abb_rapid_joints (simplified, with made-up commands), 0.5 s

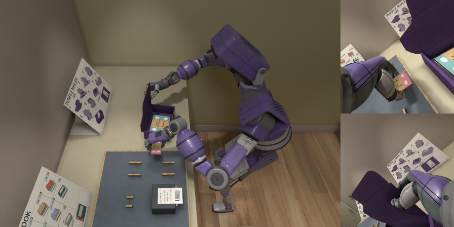R joints 59 61 -60 93 22 15 124, 571 -176 1009, 23 96 -14, 97 -23 5, 3, tips 17 31 124, 22 49 125, 7 49 124, -12 54 120. L joints 60 38 -41 117 29 -88 45, 514 143 959, 2 0 -100, -100 7 -2, 44, tips 15 -17 124, 21 -77 125, 4 -76 125, -12 -75 122. Torso joints 466. Base. Camera 447 903 2048, 0 -67 -74, -100 -1 1
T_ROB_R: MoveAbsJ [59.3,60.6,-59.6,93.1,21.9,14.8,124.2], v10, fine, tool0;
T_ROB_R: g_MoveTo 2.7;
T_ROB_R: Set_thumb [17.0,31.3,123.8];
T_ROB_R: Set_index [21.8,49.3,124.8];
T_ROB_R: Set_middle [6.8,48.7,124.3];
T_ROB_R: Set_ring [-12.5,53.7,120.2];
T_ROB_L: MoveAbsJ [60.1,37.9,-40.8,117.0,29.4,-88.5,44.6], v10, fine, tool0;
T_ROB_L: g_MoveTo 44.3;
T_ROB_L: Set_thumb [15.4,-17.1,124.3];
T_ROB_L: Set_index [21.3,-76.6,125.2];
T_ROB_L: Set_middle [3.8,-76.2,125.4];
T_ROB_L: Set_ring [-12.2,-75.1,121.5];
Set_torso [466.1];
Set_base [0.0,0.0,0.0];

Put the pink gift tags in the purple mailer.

T_ROB_R: MoveAbsJ [59.2,60.6,-59.4,93.1,22.0,14.7,124.1], v10, fine, tool0;
T_ROB_R: g_MoveTo 0.1;
T_ROB_R: Set_thumb [17.4,47.3,118.8];
T_ROB_R: Set_index [20.5,41.3,121.2];
T_ROB_R: Set_middle [4.9,38.6,118.2];
T_ROB_R: Set_ring [-12.5,53.5,120.1];
T_ROB_L: MoveAbsJ [64.9,20.4,-52.2,113.7,19.1,-96.8,51.4], v300, fine, tool0;
T_ROB_L: g_MoveTo 29.3;
T_ROB_L: Set_thumb [14.8,-30.2,122.2];
T_ROB_L: Set_index [21.1,-69.4,124.2];
T_ROB_L: Set_middle [3.9,-72.4,124.3];
T_ROB_L: Set_ring [-12.3,-72.6,121.3];
